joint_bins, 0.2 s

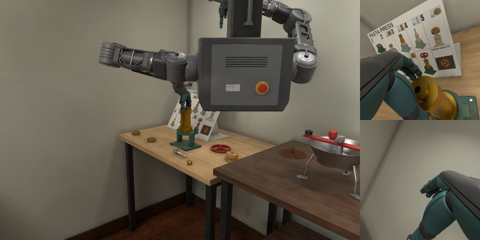R joints 125 16 -75 93 57 -102 80, 517 15 694, 52 1 -85, 84 -19 51, 96, tips 15 -12 123, 21 106 124, 4 106 125, -13 107 122. L joints 116 69 -130 133 -127 48 -121, 452 211 220, 0 -1 -100, -94 34 0, 81, tips 15 0 125, 24 -96 125, 6 -96 126, -10 -41 59. Torso joints 407. Base. Camera -1128 221 564, 97 1 -25, 1 -100 0

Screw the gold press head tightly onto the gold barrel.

128 128 128 128 128 128 128 255 128 128 128 128 128 128 128 128 128 128 128 128 126 126 130 130 122 135 141 210 128 128 128 128 130 128 128 130 128 128 129 132 128 128 128 128
